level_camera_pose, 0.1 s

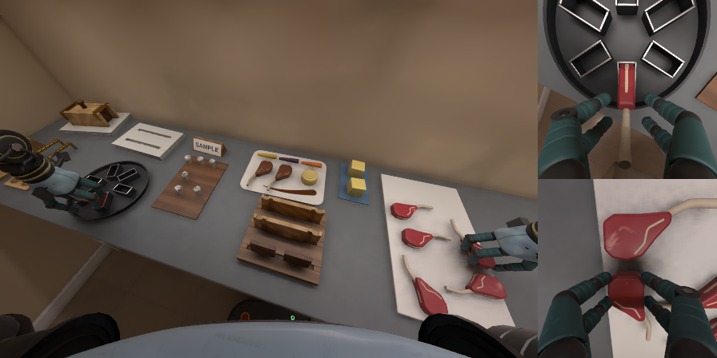R 555 492 130, 0 100 0, -96 0 29, 36, tips 19 -28 130, 19 25 131, -19 30 131, -19 -27 131. L -534 455 273, -1 100 3, 97 0 22, 42, tips 19 29 131, 19 -29 131, -19 -29 131, -19 29 131. Base. Head 0 52. Camera 530, 0 78 62, 100 0 0
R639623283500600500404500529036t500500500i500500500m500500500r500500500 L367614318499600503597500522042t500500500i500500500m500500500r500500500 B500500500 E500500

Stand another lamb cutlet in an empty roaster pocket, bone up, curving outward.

R638610283499600500404499529022t500507499i500488497m500487497r500513496 L367602318499600503597500522042i500499500 E501500
